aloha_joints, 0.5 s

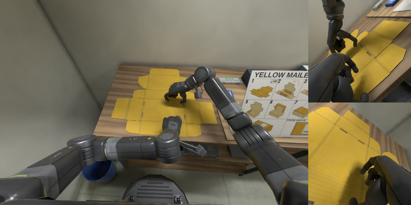R joints 46 20 -35 74 67 -80 -51, 527 -99 844, 0 0 -100, 20 98 0, 39, tips 15 10 117, 16 84 118, 6 44 74, -10 40 66, -21 39 60. L joints 39 9 -81 116 -8 -95 70, 347 -84 850, 20 -5 -98, -95 23 -21, 32, tips 16 -15 113, 16 -79 113, 6 -44 74, -10 -40 66, -21 -39 59. Torso joints 316. Base. Head 2 50. Camera 81 1 1401, 62 2 -79, 3 -100 0
[0.677, 0.162, -1.415, 2.028, -0.132, -1.662, 1.218, 0.33, 0.016, -0.015, 0.113, 0.016, -0.079, 0.113, 0.006, -0.044, 0.074, -0.010, -0.040, 0.066, -0.021, -0.039, 0.059, 0.803, 0.349, -0.618, 1.294, 1.175, -1.397, -0.893, 0.40, 0.015, 0.010, 0.117, 0.016, 0.084, 0.118, 0.006, 0.044, 0.074, -0.010, 0.040, 0.066, -0.021, 0.039, 0.060, 0.316, 0.000, 0.000, 0.000, 0.030, 0.881]

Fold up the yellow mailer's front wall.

[0.677, 0.164, -1.414, 2.030, -0.132, -1.659, 1.219, 0.31, 0.016, -0.016, 0.109, 0.016, -0.077, 0.109, 0.006, -0.044, 0.075, -0.010, -0.040, 0.066, -0.021, -0.039, 0.059, 0.798, 0.348, -0.618, 1.292, 1.171, -1.388, -0.898, 0.42, 0.015, 0.009, 0.115, 0.015, 0.084, 0.116, 0.006, 0.044, 0.075, -0.010, 0.040, 0.065, -0.021, 0.039, 0.060, 0.316, 0.000, 0.000, 0.000, 0.030, 0.880]
